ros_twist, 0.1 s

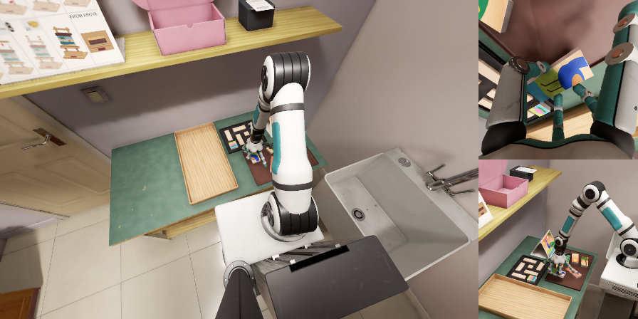R 503 -66 76, 2 0 -100, -7 100 0, 56, tips 0 -36 147, 109 -35 133, 21 29 147, -21 29 147, -110 -36 132. Base. Camera 7 168 938, 48 -14 -87, -27 -96 0

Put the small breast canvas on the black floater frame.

twist: {linear: {x: 0.075, y: 0.011, z: 0.070}, angular: {x: 0.05, y: -0.19, z: -1.35}}
gripper: {position: 0.041}
thumb: {thumb_x: 0.000, thumb_y: 0.000, thumb_z: 0.000}
index: {index_x: 0.012, index_y: -0.017, index_z: -0.014}
middle: {middle_x: 0.000, middle_y: 0.000, middle_z: 0.000}
ring: {ring_x: 0.000, ring_y: 0.000, ring_z: 0.000}
little: {little_x: 0.000, little_y: 0.000, little_z: 0.000}
cmd_vel: {linear: {x: 0.000, y: 0.000}, angular: {z: 0.00}}
